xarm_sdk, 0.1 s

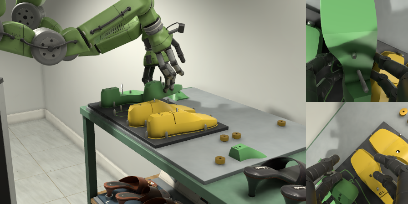R 552 22 202, 48 22 -85, -16 -93 -33, 61, tips 18 -38 146, 18 38 146, -18 38 147, -18 -38 146. L 508 167 89, 19 -14 -97, 78 -58 23, 58, tips 18 33 146, 18 -41 146, -18 -31 146, -18 30 146. Base. Camera 437 -1255 474, 3 96 -29, 100 -3 0
right.set_servo_cartesian([551.7, 22.5, 201.7, -158.5, -24.3, -18.8])
right.set_gripper_position(409)
right.move_thumb(18.3, -38.3, 146.5)
right.move_index(18.4, 38.3, 146.5)
right.move_middle(-18.4, 38.2, 146.6)
right.move_ring(-18.4, -37.7, 146.1)
left.set_servo_cartesian([507.7, 166.9, 89.3, 166.6, -0.2, 53.3])
left.set_gripper_position(391)
left.move_thumb(18.3, 33.2, 145.9)
left.move_index(18.4, -40.8, 146.1)
left.move_middle(-18.4, -31.4, 146.1)
left.move_ring(-18.4, 29.5, 146.0)
base.move(0.0, 0.0, 0.0)

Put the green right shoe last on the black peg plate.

right.set_servo_cartesian([551.7, 22.4, 201.7, -158.4, -24.3, -18.8])
right.set_gripper_position(411)
right.move_thumb(18.3, -38.5, 146.2)
right.move_index(18.4, 38.6, 146.5)
right.move_middle(-18.4, 38.0, 146.7)
right.move_ring(-18.4, -38.1, 146.2)
left.set_servo_cartesian([465.8, 134.5, 92.7, 166.4, 0.3, 38.8])
left.set_gripper_position(290)
left.move_thumb(18.3, -4.1, 130.4)
left.move_index(18.4, 12.1, 125.1)
left.move_middle(-18.4, 17.5, 120.5)
left.move_ring(-18.4, -18.3, 120.4)
base.move(0.0, 0.1, 0.0)
